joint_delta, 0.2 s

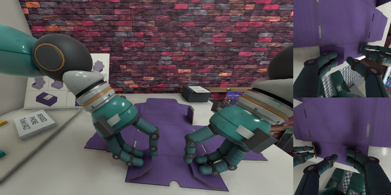R joints 64 64 -71 122 -99 53 -21, 356 -98 31, 1 47 -88, -1 -88 -47, 19, tips 0 -19 146, 12 17 146, -12 17 146. L joints 72 55 -76 120 -100 49 -13, 355 19 46, -1 -53 -85, 0 -85 53, 21, tips 0 19 145, 12 -21 147, -12 -18 147. Torso joints 479. Base. Camera 200 6 250, 92 6 -39, 7 -100 0

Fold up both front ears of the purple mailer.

R494495497493500495492510t500500500i500510504m500511504 L508465484482468524530501t500501500i500499501m500500500 B500500500
